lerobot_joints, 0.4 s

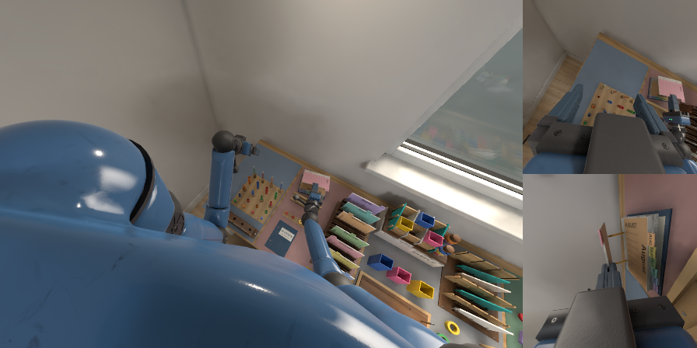R joints -25 8 53 53 23 44, 609 -48 853, 97 10 -24, -24 -2 -97, 2. L joints 16 2 129 9 -97 -3, 510 300 1084, 57 0 -82, 13 -99 9, 94. Torso joints 785. Base. Camera 92 29 1695, 47 22 -86, 43 -90 0
{"right_j1.pos": -24.8, "right_j2.pos": 7.8, "right_j3.pos": 53.0, "right_j4.pos": 53.1, "right_j5.pos": 23.2, "right_j6.pos": 44.1, "right_grip.pos": 2, "left_j1.pos": 15.5, "left_j2.pos": 2.1, "left_j3.pos": 128.8, "left_j4.pos": 8.8, "left_j5.pos": -97.2, "left_j6.pos": -2.9, "left_grip.pos": 100, "t1.pos": 784.8, "forward.pos": 0.0, "left.pos": 0.0, "turn_left.pos": 0.0}

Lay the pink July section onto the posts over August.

{"right_j1.pos": -24.7, "right_j2.pos": 11.4, "right_j3.pos": 43.3, "right_j4.pos": 43.2, "right_j5.pos": 27.2, "right_j6.pos": 54.8, "right_grip.pos": 0, "left_j1.pos": 15.5, "left_j2.pos": 2.2, "left_j3.pos": 128.7, "left_j4.pos": 8.8, "left_j5.pos": -97.2, "left_j6.pos": -2.9, "left_grip.pos": 100, "t1.pos": 784.8, "forward.pos": 0.0, "left.pos": 0.0, "turn_left.pos": 0.0}
